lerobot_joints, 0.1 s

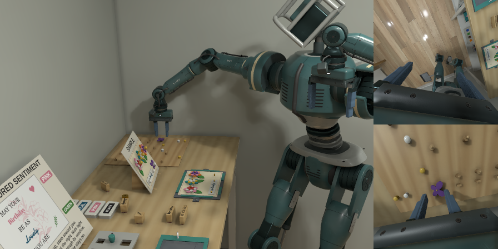R joints 17 96 -67 56 -53 54 -91, 200 -749 46, 0 -2 -100, 65 -76 1, 41. L joints 124 60 -84 119 -56 111 -113, 319 239 408, 0 0 -100, 0 -100 0, 110. Torso joints 404. Base. Camera 1398 903 790, -60 -73 -33, -76 65 -4
{"right_j1.pos": 17.1, "right_j2.pos": 96.3, "right_j3.pos": -66.9, "right_j4.pos": 56.4, "right_j5.pos": -52.9, "right_j6.pos": 54.4, "right_j7.pos": -90.5, "right_grip.pos": 37, "left_j1.pos": 124.1, "left_j2.pos": 59.5, "left_j3.pos": -84.2, "left_j4.pos": 118.7, "left_j5.pos": -56.2, "left_j6.pos": 110.9, "left_j7.pos": -113.4, "left_grip.pos": 100, "t1.pos": 403.5, "forward.pos": 0.0, "left.pos": 0.0, "turn_left.pos": 0.0}

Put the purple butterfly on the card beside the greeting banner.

{"right_j1.pos": 17.4, "right_j2.pos": 94.5, "right_j3.pos": -65.6, "right_j4.pos": 54.7, "right_j5.pos": -54.7, "right_j6.pos": 55.1, "right_j7.pos": -89.9, "right_grip.pos": 37, "left_j1.pos": 124.1, "left_j2.pos": 59.5, "left_j3.pos": -84.3, "left_j4.pos": 118.7, "left_j5.pos": -56.2, "left_j6.pos": 110.9, "left_j7.pos": -113.4, "left_grip.pos": 100, "t1.pos": 403.5, "forward.pos": 0.0, "left.pos": 0.0, "turn_left.pos": 0.0}
